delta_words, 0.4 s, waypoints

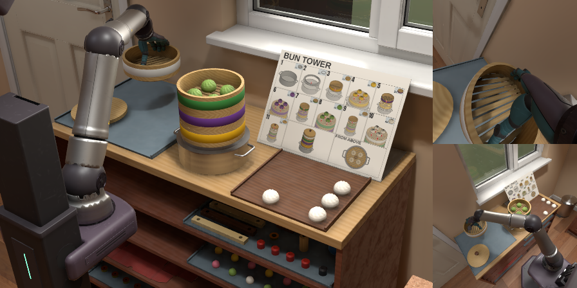R -271 871 2002, 0 100 1, 22 -1 98, 96, tips 14 -32 109, 21 130 107, 4 128 110, -12 129 106, -31 125 84. Base. Camera 1045, -2 52 86, 100 5 0

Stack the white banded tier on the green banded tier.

R right 53 up 72 near 83 tipnear 1 cw 19t504480479i500499500m499514490r499508494 B500500500
